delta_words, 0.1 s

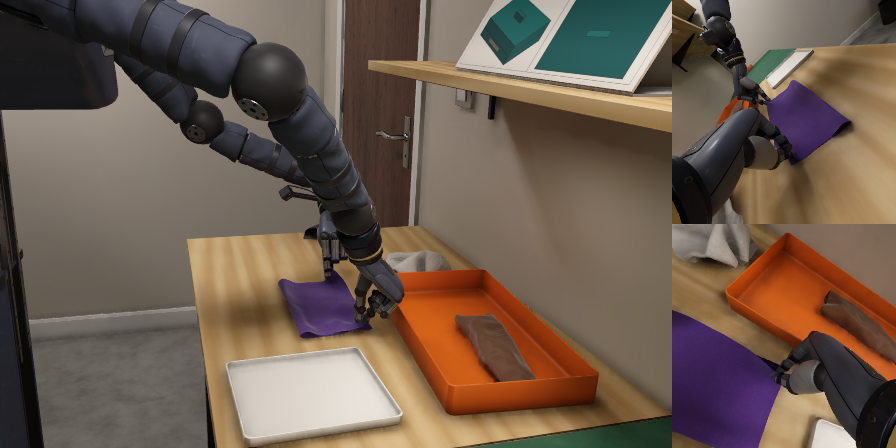R 61 493 1082, -34 93 14, 92 30 23, 0, tips 16 40 125, 17 52 126, 6 45 63, -10 43 56, -22 42 51. L -5 492 1298, 3 97 -26, -10 26 96, 0, tips 11 -44 124, 18 -52 126, 6 -45 63, -10 -43 56, -22 -42 51. Base. Camera 520, 1 28 96, 100 -2 0

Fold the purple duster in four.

R right 1 down 2 tipaway 0t502523490i504479491m500500500r500500500l501499501 L right 1 down 2 away 1 tipaway 0 open 1t506480492i502521490m500500501r500500500l501501501 B500500500
